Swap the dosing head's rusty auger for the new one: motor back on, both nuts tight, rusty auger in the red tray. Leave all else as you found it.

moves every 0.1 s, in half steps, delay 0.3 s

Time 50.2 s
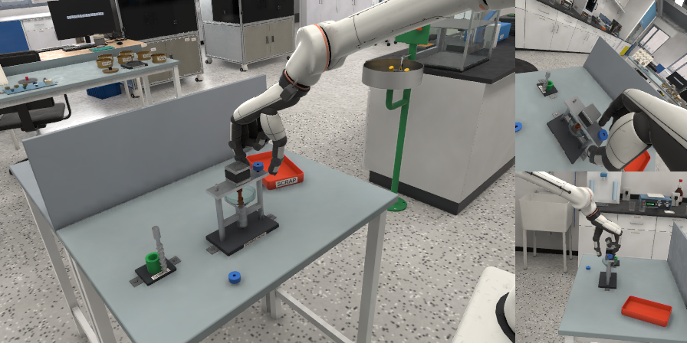C528 R494600448500600500412500548029t522531677i522601678m509562605r486557593l470555584e600505370

hold
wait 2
R504498498t500502500i500499500
R504500498t500505500i500496500
hold
Rt500504500i500496500
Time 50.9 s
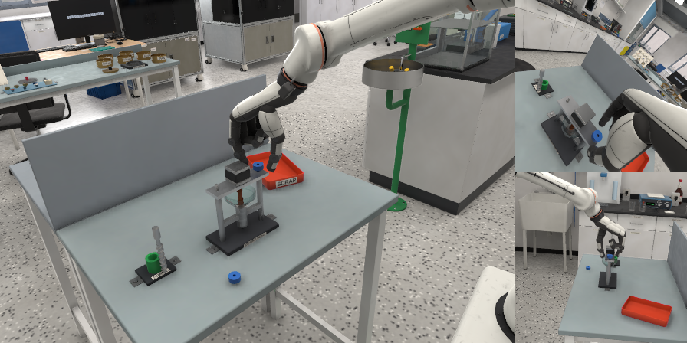C528 R495601452500600500412500547029t522531677i521602678m509562605r486557593l470555584e598506372

Rt500504500i500496500
Ri500496500
Rt499504500i499496500
Rt499504500i499496500
Rt500504500i500496500
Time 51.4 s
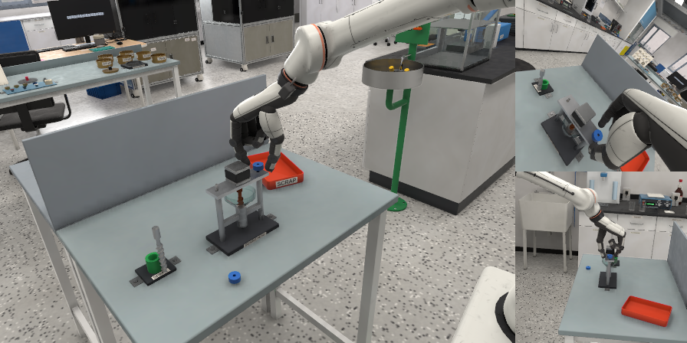C528 R495601451500600500412500548021t522537677i522597678m509562605r486557593l470555584e598506372

Rt500504500i500495500
Rt500504500i500495500
Rt500504500i500495500
Rt500499500i501495500
Ri501495500
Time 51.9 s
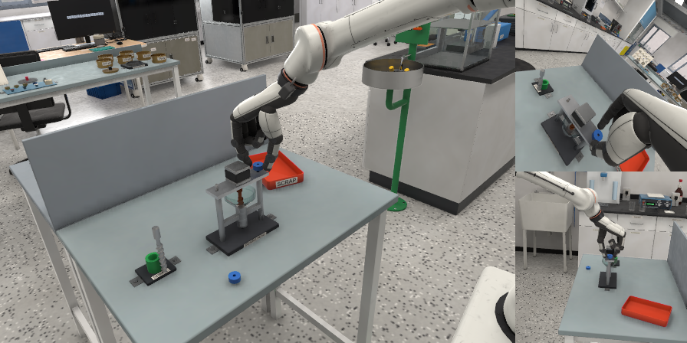C528 R495601451500600500412500548012t522543677i522592678m509562605r486557593l470555584e598506372

Rt500507498i500494498m500500499l500500499
Rt501514496i501488496m500500496r500500496l501501497
Rt501519495i502484494m500500495l501501496
Rm500500495r500500496l501501496
Rm500500495r500500496l501501497
